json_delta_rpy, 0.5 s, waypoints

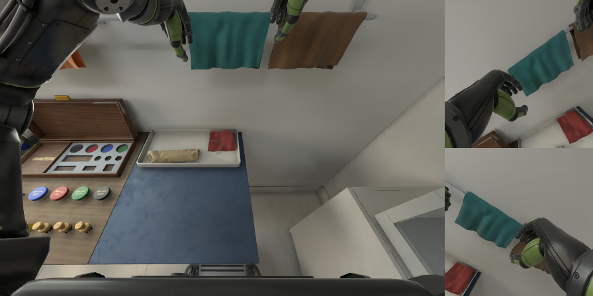R 528 -125 1320, 48 15 -86, 87 5 49, 37, tips 15 21 125, 21 72 125, 4 73 126, -12 74 122, -27 76 110. L 523 90 1281, 46 -12 -88, -88 6 -47, 37, tips 15 -21 124, 21 -73 125, 4 -73 125, -12 -73 122, -28 -75 109. Base. Head 0 49. Camera 101 0 1390, 66 0 -75, 0 -100 0

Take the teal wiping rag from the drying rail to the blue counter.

{"right": {"position": {"x": 26.8, "y": 7.3, "z": 44.3}, "rotation": {"roll": 0.0, "pitch": 4.1, "yaw": 0.0}, "thumb": {"thumb_x": 0.1, "thumb_y": -0.2, "thumb_z": -0.7}, "index": {"index_x": 0.0, "index_y": 0.2, "index_z": 0.0}, "middle": {"middle_x": 0.0, "middle_y": -0.1, "middle_z": 0.0}, "ring": {"ring_x": 0.0, "ring_y": -0.1, "ring_z": 0.0}, "little": {"little_x": 0.1, "little_y": -0.2, "little_z": 0.0}}, "left": {"position": {"x": 34.4, "y": -7.1, "z": 77.7}, "rotation": {"roll": 0.1, "pitch": 2.2, "yaw": 0.0}, "thumb": {"thumb_x": 0.2, "thumb_y": -0.6, "thumb_z": 0.0}, "index": {"index_x": 0.0, "index_y": -0.1, "index_z": 0.0}, "middle": {"middle_x": 0.0, "middle_y": -0.1, "middle_z": 0.0}, "ring": {"ring_x": 0.0, "ring_y": 0.1, "ring_z": 0.0}, "little": {"little_x": -0.1, "little_y": 0.5, "little_z": 0.0}}, "base": {"forward": 0.0, "left": -0.1, "turn_left": 0.0}}
